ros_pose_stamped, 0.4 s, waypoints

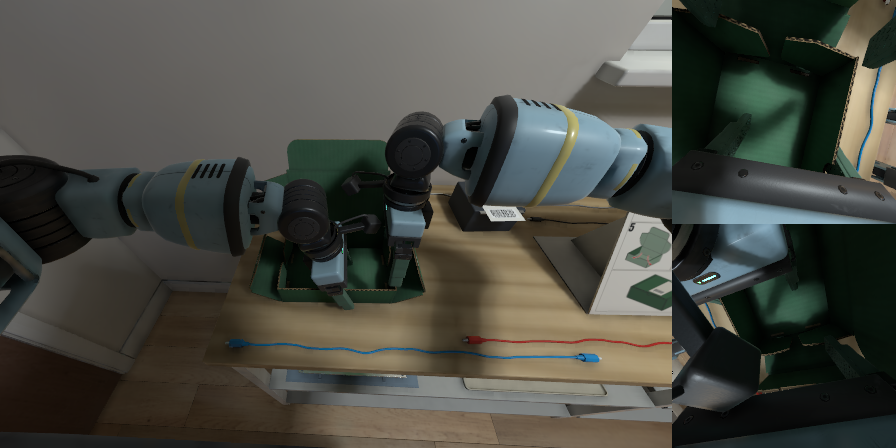R 483 -92 86, -14 -1 -99, 99 -5 -14, 108. L 461 -10 17, 0 -33 -94, -100 -2 1, 88. Base. Camera 219 3 454, 67 3 -74, 4 -100 0
right_pose: {position: {x: 0.4833, y: -0.0919, z: 0.0855}, orientation: {x: -0.722, y: -0.689, z: 0.054, w: 0.046}}
right_gripper: {position: 0.1078}
left_pose: {position: {x: 0.4611, y: -0.0100, z: 0.0174}, orientation: {x: 0.704, y: -0.690, z: 0.117, w: 0.121}}
left_gripper: {position: 0.0878}
base: {forward: 0.0000, left: 0.0000, turn_left: 0.000}

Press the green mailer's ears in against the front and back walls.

right_pose: {position: {x: 0.4788, y: -0.0921, z: 0.0618}, orientation: {x: -0.724, y: -0.690, z: -0.013, w: -0.019}}
right_gripper: {position: 0.0928}
left_pose: {position: {x: 0.4619, y: -0.0101, z: 0.0048}, orientation: {x: 0.706, y: -0.689, z: 0.101, w: 0.133}}
left_gripper: {position: 0.0884}
